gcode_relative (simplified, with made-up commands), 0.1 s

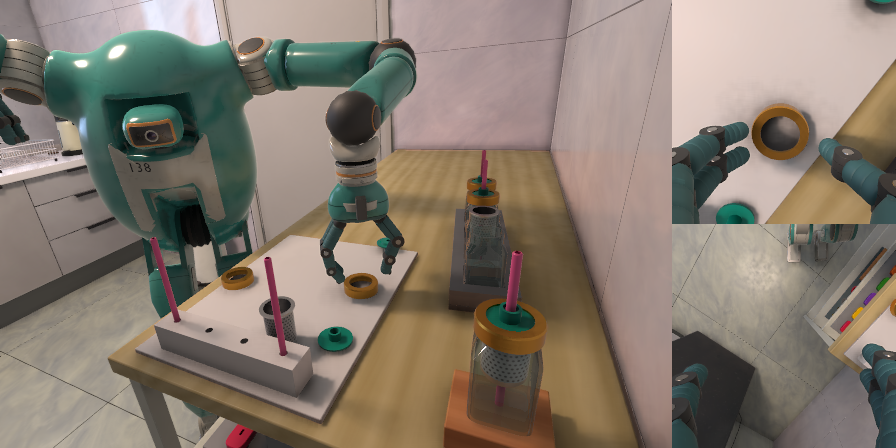R 395 -193 302, 0 0 -100, 0 100 0, 126, tips 0 -75 146, 12 74 147, -12 74 147. L 490 325 48, -2 1 -100, 19 98 0, 59, tips 0 38 145, 12 -38 147, -12 -37 146. Base. Camera 981 178 337, -90 20 -38, 25 96 -8

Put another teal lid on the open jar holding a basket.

T2 G91 G1 X6.2 Y-4.4 Z3.3 A0.0 B0.0 C-3.2 S48.8
